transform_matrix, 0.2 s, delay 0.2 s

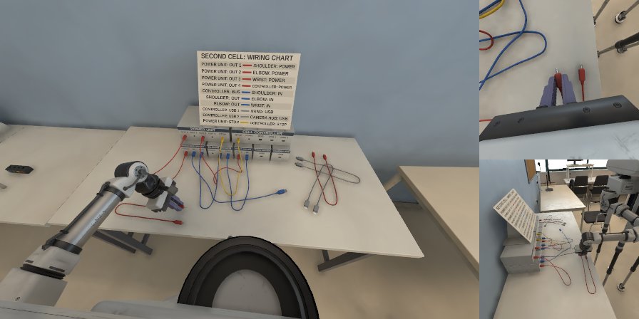R 500 266 49, 2 -35 -94, -100 -4 0, 12. Base. Head 5 49. Camera 248 7 633, 66 6 -75, 9 -100 0
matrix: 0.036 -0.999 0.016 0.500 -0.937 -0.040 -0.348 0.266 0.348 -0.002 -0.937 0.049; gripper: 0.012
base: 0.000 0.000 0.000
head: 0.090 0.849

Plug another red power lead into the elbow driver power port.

matrix: 0.524 -0.828 0.201 0.551 -0.772 -0.561 -0.299 0.253 0.360 0.002 -0.933 0.126; gripper: 0.000
head: 0.088 0.849
